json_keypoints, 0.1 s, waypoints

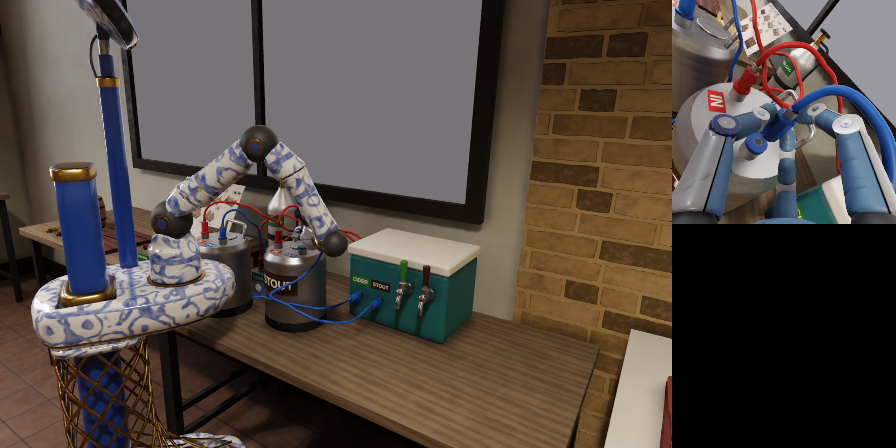R 454 10 336, 4 99 -12, 99 -2 13, 21, tips 0 -17 149, 14 11 146, -16 14 147. Base. Camera -66 -1329 752, 41 87 -26, 91 -42 1
{"arm": {"points": [449.4, -108.9, 351.0, 433.5, 10.5, 333.5, 474.1, 9.7, 338.7], "thumb": [0.0, -16.6, 149.1], "index": [14.2, 10.9, 146.0], "middle": [-15.7, 13.7, 147.2]}, "base": [0.0, 0.0, 0.000]}

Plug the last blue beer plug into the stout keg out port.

{"arm": {"points": [450.6, -103.4, 345.7, 440.8, 14.6, 322.6, 466.6, 14.5, 325.6], "thumb": [0.0, 16.8, 127.9], "index": [8.9, -10.7, 138.1], "middle": [-8.2, -10.0, 138.3]}}
